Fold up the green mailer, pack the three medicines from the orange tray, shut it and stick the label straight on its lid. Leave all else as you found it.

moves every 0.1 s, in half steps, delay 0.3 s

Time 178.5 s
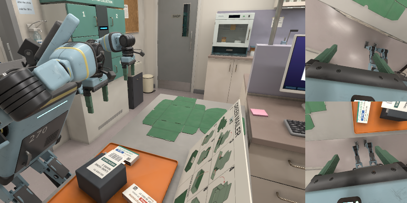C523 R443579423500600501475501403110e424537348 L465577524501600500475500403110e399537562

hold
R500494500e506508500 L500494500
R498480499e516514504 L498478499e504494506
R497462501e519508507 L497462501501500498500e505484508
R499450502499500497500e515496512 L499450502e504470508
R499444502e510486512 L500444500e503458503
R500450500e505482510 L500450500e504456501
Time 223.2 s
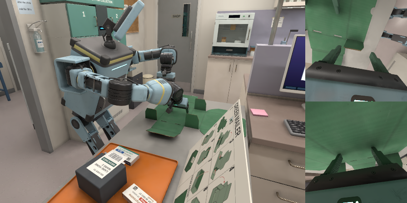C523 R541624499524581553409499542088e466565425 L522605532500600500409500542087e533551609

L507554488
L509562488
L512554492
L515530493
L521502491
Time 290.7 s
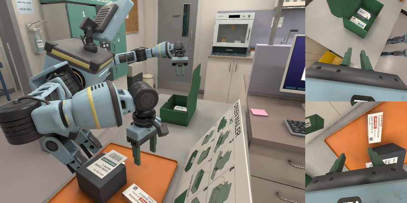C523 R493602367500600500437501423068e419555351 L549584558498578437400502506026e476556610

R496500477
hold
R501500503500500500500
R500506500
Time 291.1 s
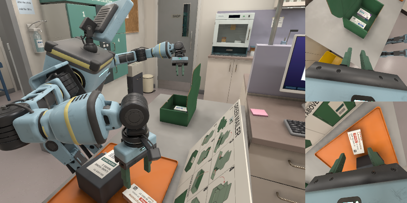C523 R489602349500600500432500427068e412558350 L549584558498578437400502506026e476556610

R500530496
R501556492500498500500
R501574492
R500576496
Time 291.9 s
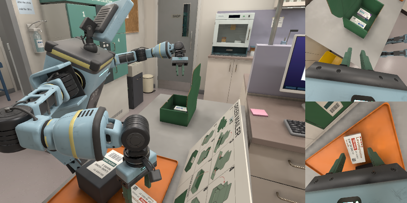C523 R489619348499600500432500426068e412560350 L549584558498578437400502506026e476556610

R500500500
hold
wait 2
R500500500500500500472
hold
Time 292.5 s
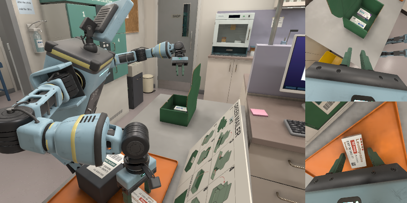C523 R489623348500600500432500426068e412561350 L549584558498578437400502506026e476556610

hold
hold
hold
hold
hold
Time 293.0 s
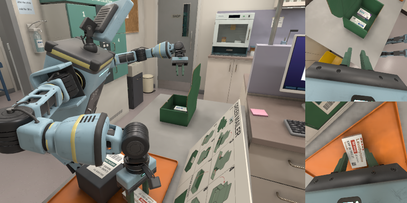C523 R489623348500600500432500426049e412561350 L549584558498578437400502506026e476556610

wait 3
R502452501
R501406503
R503386510
R506398524500498500500
R519430558500494500500
R530466592499490502500
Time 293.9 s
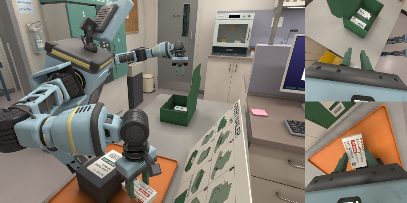C523 R489610348500600500432500426049e411560350 L549584558498578437400502506026e476556610

R534492609499486502500
R535498613502486501500e552480509
R535500613503488499500e557478513
R534500615501488498500e564476517
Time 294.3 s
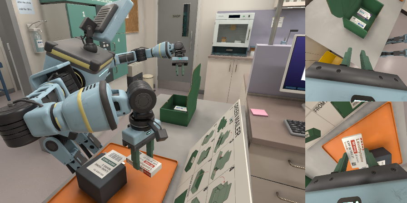C523 R493597363500600499436499423049e417557350 L549584558498578437400502506026e476556610

R533502613500486500500e569478521
R535498613500486500500e574478530
R534500615502488501500e578478536
R535500613502488501500e578478542
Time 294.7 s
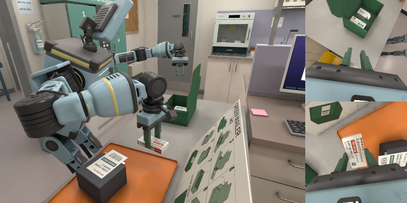C523 R500597387500600499444500417049e429552353 L549584558498578437400502506026e476556610

R535500613501488498500e579480551
R535500611501488498500e579482557
R537500612500490500500e579484564
R539500613500492500500e579484574
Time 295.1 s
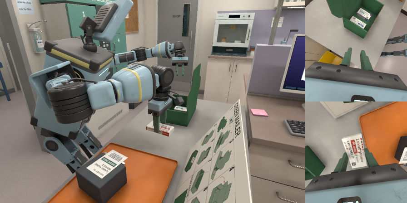C523 R508597412499600500452500412049e446547361 L549584558498578437400502506026e476556610

R542500610501494498500e574488581
R547500609501496498500e569488585
R547500607
R547500607
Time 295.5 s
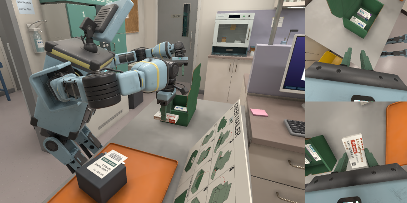C523 R517598439500600499459499409049e467543379 L549584558498578437400502506026e476557610

R549502608
R549502608
R549500608
R549500608
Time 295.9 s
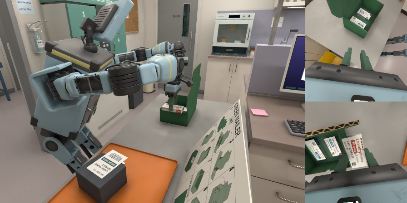C523 R526598459499600500460499408049e477542395 L549584558498578437400502506026e476556610

R550502606
R549502604
R541510590
R537518573
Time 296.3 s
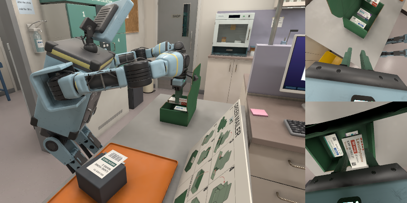C523 R536598483499600500460500408049e486544420 L549584558498578437400502506026e476557610

R528532555
R517560530499500497500
R508580507
R503574497
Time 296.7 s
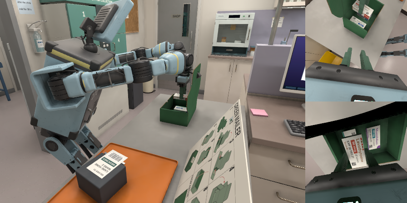C523 R544601501499600500460500408049e487549447 L549584558498578437400502506026e476557610

R501552498
R501524498
R500508500
hold
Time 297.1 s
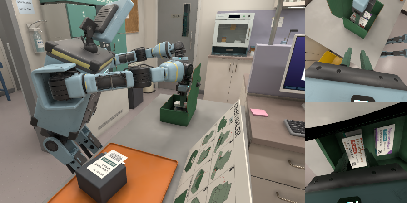C523 R545616504500600500460500409049e486557454 L549584558498578437400502506026e476557610

hold
R501500498500500500514
hold
hold
hold
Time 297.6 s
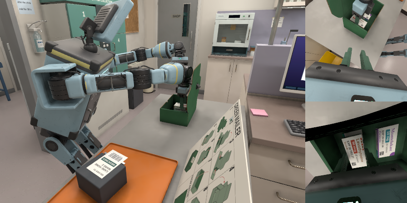C523 R545618504500600500460500409049e486559454 L549584558498578437400502506026e476557610

hold
hold
R500450500500500500463
R499406497
R488410474
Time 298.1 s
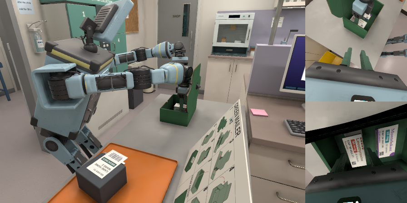C523 R545618504500600500460500408063e486559454 L549584558498578437400502506026e476557610

R474444450e508450409
R468468426
R460486413
R453500403501500503500
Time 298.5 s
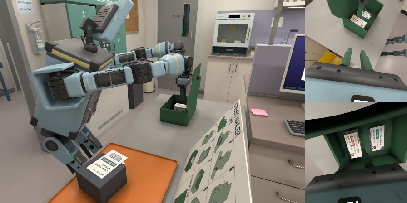C523 R543603500500600500460500408026e486551450 L549584559498578437400502506026e476556610

R450500398
R447500391
R446500388
R446500388e453494384
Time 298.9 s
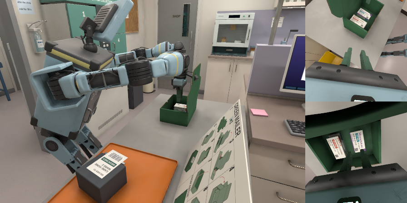C523 R535599481501600500460500408026e486544424 L549584558498578437400502506026e476556610

R448502389e446494392
R451498390501508503500
R459490393505526504500
R473480407509546505500
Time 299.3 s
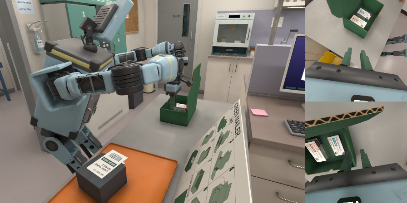C523 R524599458501600500460501408026e479543398 L549584558498578437400502506026e476556610

R489474427512562507500
R503470452512570507500
R514466469512574507500e477488481 Le500502500
R519466477514574507500e481488487
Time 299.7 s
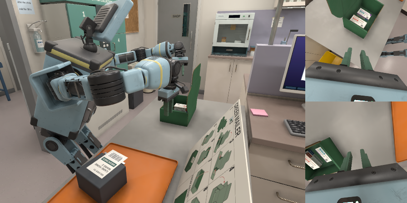C523 R517596437499600505439503421026e466543378 L549584558498578437400502506026e476556610

R521468478514574507500e486490491
R522468481512574507500e486492491
R522466482513574505500e485490490
R523466483513574505500e483490489
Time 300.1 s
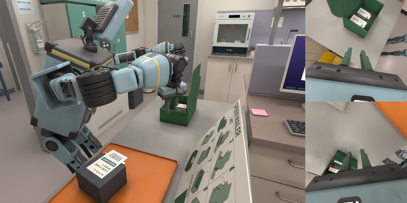C523 R520589430500599516407505465026e460542373 L549584558498578437400502506026e476557610

R524470481513574505500e486494491
R521470484511562504500e488490493
R510486491507534503500
R503496497
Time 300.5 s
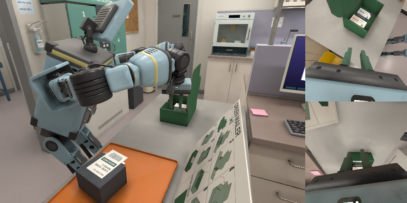C523 R525582426506597523402502519026e457540371 L549584558498578437400502506026e476557610

hold
hold
B500501499
B500504497
B501508493
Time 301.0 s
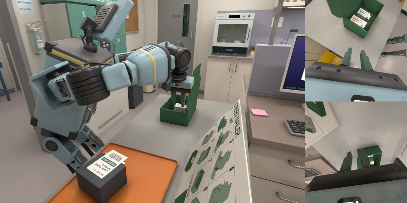C523 R527579424510596526409499540026e456539370 L549584558498578437400502506026e476557610

B501513488
B502518484
B502523480
B502527477
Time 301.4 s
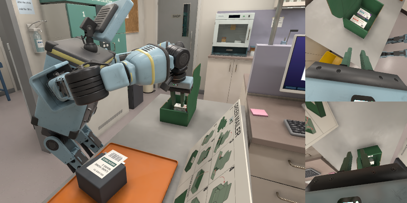C523 R526579424511596526409499541026e455539371 L550584558497578437400502507026e478557611

B503529474
B504532471
B504534469
B503536468
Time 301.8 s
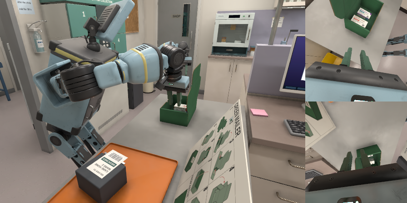C523 R523579427512596525412499547026e449539377 L555584559493578438401502514026e485557615

B503537467
B504538466
B504538466
B504536468
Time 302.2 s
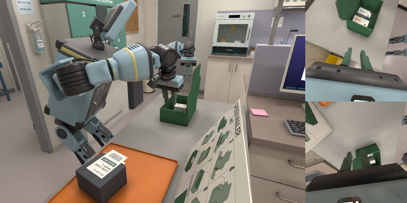C523 R518579430515596524416499555026e440539387 L563584558487578439403502523026e498557620

B504534469
B504532471
B503530473
B502527477
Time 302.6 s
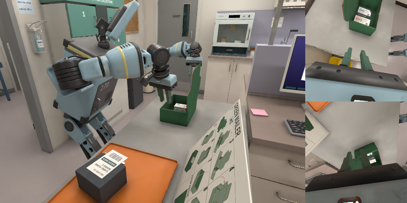C523 R514579434517596522422499563026e431539399 L571584557481578440405502532026e513557625

B502523480
B502518484
B501514487
B500509492
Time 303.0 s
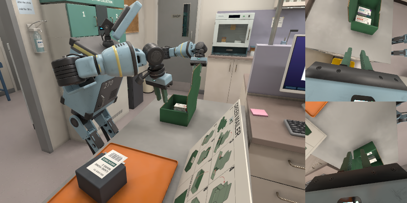C523 R511579437518596521427499569026e425539409 L577584556476578442408502539026e525557628

B500504496
hold
hold
hold
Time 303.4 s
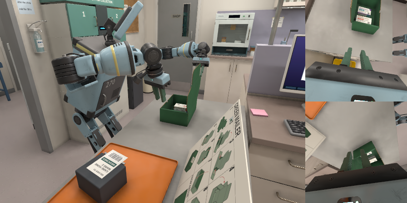C523 R509579438519596520430499571026e423539414 L579584555475578442409502542026e531557629

hold
hold
hold
hold
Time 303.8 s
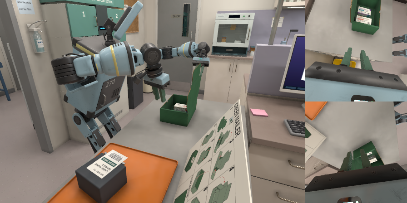C523 R509579438519596520430499571026e423539414 L579584554475578443409502542026e531557629

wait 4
R542500501500484500500 L501500462501500503500
R583500501499468502500 L501500423500498504500
R602504502499464502500 L502502409502498505500
R598504500499466502500 L500502419503498503500
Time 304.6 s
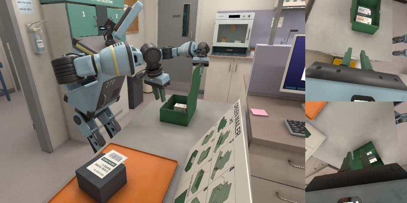C523 R510579438519596520429499570026e423539414 L579584554475578442409502542026e531557629

R586500511500468500500 L495500428501498503500
R574500524500474500500 L490502436e502492454
R555506531498484499500 L487504448
R534506536 L486504456
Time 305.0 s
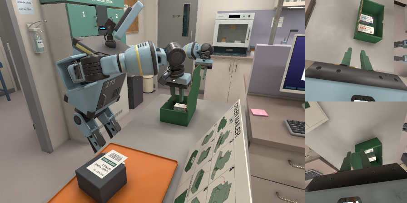C523 R530579439511596525413497550026e444539424 L579584536473578444409498541026e534556615

R520508537 L484508462
R518506539 L483506466
R511504528 L489504477
hold
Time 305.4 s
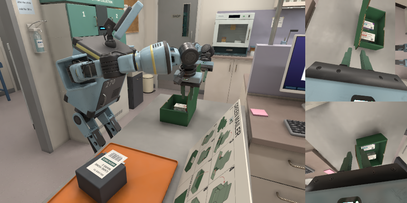C523 R540580446509596526409497541026e459540436 L576585525472578443409498541026e534555607

L500500500
R501500498
hold
hold
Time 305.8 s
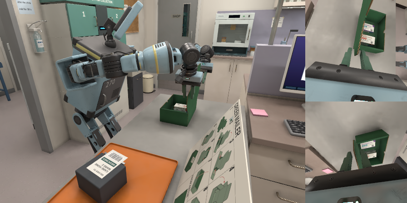C523 R542581450509596526409498541026e461541438 L575586521473578443409498541026e534556605

hold
hold
L500498500
hold
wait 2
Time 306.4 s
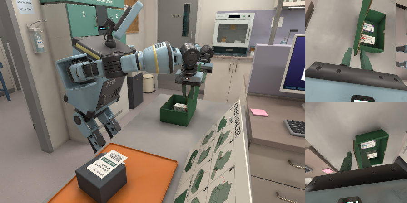C523 R542581450509596526409498541026e461541439 L574586521473578443409498541026e534556605

R500500500500500500474 L500500500502500501474
hold
hold
hold
hold
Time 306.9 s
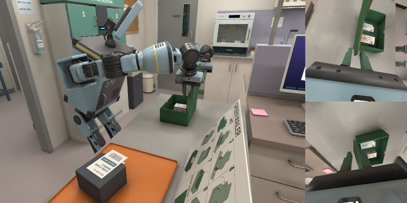C523 R542581450509596526409498541025e461541439 L574586521473578443409498541017e534556604

hold
hold
hold
R493500506500522500500 L490500503500478500500
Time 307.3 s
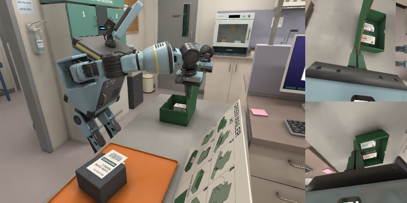C523 R542581450509596526409497541002e461541439 L574586521473578444409498541002e534556604

R486500510500544500500 L481500506502456501500
R481500516498554499500e455478460 L470500506502446501500e493492587
R482500519498560499500 L469500503502442501500e490482573
R484500520500562500500 L468500499501440503500e487474559
R488500521500562500500 L469502497503438503500
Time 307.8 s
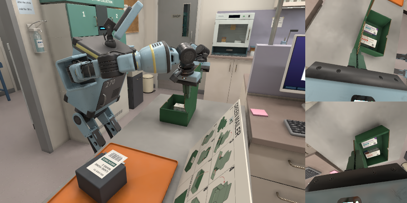C523 R540581451513596523419497559002e457540435 L572585522486578439402498521002e534556613

R489500524500564500500 L470502493503438503500
R493500525500564500500 L472502490504438501500
R495500526498562499500 L473504486504438501500
R497500526499562497500 L476506485502438501500
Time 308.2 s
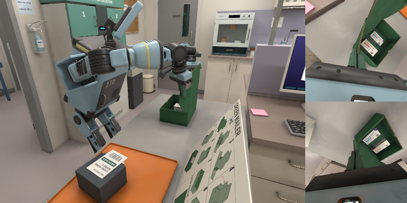C523 R537581455522597514453498589002e450535430 L566585522514578439403499476002e531551627

R496502528498562493500 L476508485499438497500
R495504530497562490500 L475510482498438495500e505472436
R493506530497560486500 L477512483496442494500
R494508528496554482500 L478514483493446491500
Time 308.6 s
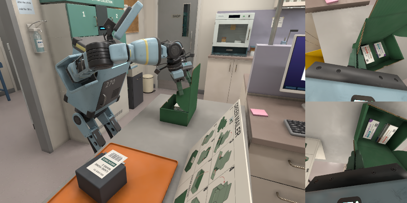C523 R535581461527596501499500600002e448529431 L560585519541577452424500435002e531544624

R490512526496546475500e494468517 L479518488489452485500
R486516525494538470500 L478520492485456482500
R480524520489524466500 L477526498482470474500
R474532514484510462500e490506488 L481532506482486463500e500524466
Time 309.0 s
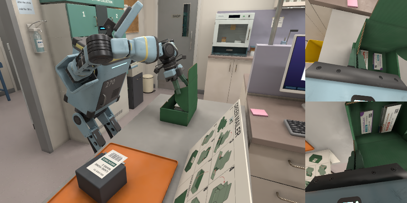C523 R533583468537591483543499590002e448521436 L554587515567568470459500409002e532540607

R471538510481502459500e497524480 L481538510482496457500e504530472
R471540510481500461500 L483540511483498455500e504542465
R474540507480498463500 L487538512486502456500e504542467
R478538502480492469500 L491534514490506458500e502540473
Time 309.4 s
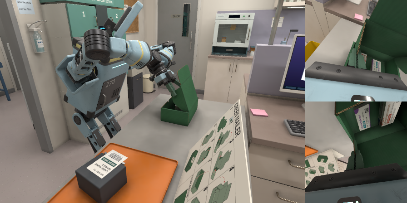C523 R529587471557577470551495586002e446519436 L549592515583547471470494405002e532543600

R485528501484492479500 L497524509494506470500e499530480
L500510504
hold
hold
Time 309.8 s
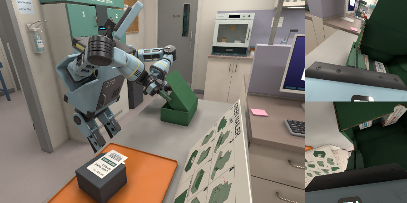C523 R523595473578551464545495589002e449526434 L546600518592515463463495407002e533553594

R499504497501502503540
R499504497501502503540
R499504497501502503540
R503498499502500501540
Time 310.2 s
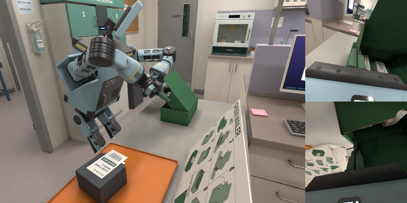C523 R523595473578551463545496589002e450526434 L546600518592514463463495407002e533553594

R502498501500500500540
R500500500500500500540
R500500500500500500527
hold
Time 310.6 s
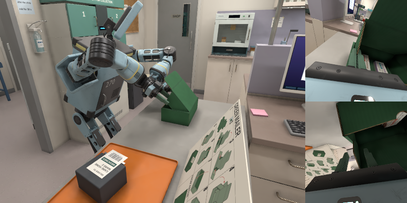C523 R523596472577552463545495589053e450526434 L546600518592515464464495407002e533553594

hold
hold
R495496502
R477484511
R457474512499496502500
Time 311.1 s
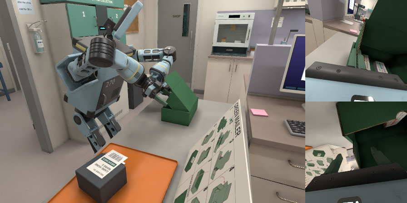C523 R523596473577551463545496589087e450526434 L546600518592515464464495407002e533553594

R449474481499482508500
R453478448496468516500e377482430
R462480430496458522500e347488428
R472478432495452524500e348494445
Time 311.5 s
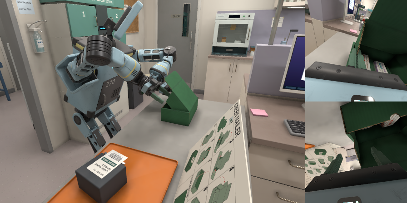C523 R517592474578552465543497590087e447524433 L546600518592514464464495407002e533553593

R493470455497456520500e391486477
R514464484496460516500e449468506
R530460500496464516500e486462520
R532458501494466515500e500472517
